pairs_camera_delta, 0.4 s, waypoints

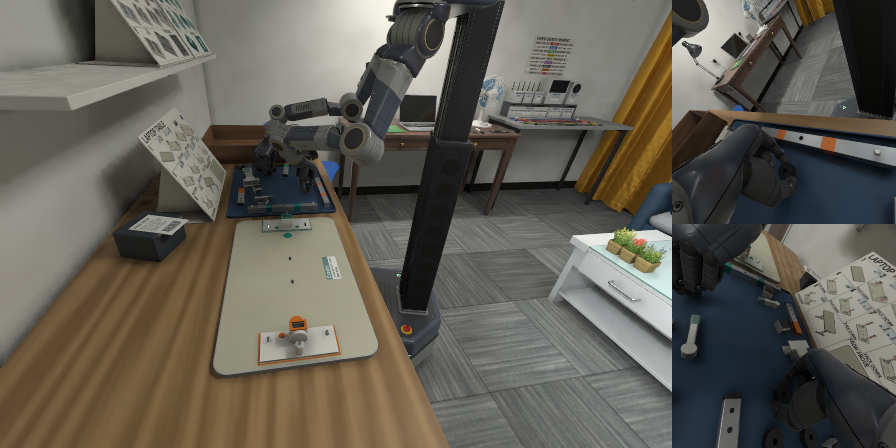R -281 -217 1273, -5 86 51, -41 44 -80, 10, tips 15 29 124, 15 65 125, 7 44 70, -10 40 62, -21 40 56. L -109 -135 1149, -5 86 51, -51 42 -75, 9, tips 15 -29 124, 15 -63 125, 7 -44 71, -10 -40 63, -21 -39 57. Base. Camera 1298, 5 -86 -51

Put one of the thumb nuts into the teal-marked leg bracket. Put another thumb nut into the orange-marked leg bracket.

R: position x=+13 y=-51 z=-8 rotation rx=+0.3 ry=-4.4 rz=-2.4 grip=-10 thumb thumb_x=+1 thumb_y=+8 thumb_z=-2 index index_x=+1 index_y=-8 index_z=-2 middle middle_x=+0 middle_y=+0 middle_z=-5 ring ring_x=+0 ring_y=+0 ring_z=-4 little little_x=+0 little_y=+1 little_z=-3 | L: position x=+3 y=-61 z=-37 rotation rx=+0.3 ry=-6.3 rz=-3.6 grip=-9 thumb thumb_x=+2 thumb_y=-16 thumb_z=-5 index index_x=+2 index_y=+15 index_z=-5 middle middle_x=+0 middle_y=+0 middle_z=-5 ring ring_x=+0 ring_y=+0 ring_z=-5 little little_x=+0 little_y=-1 little_z=-4 | base forward=+0 left=+0 turn_left=+0.0
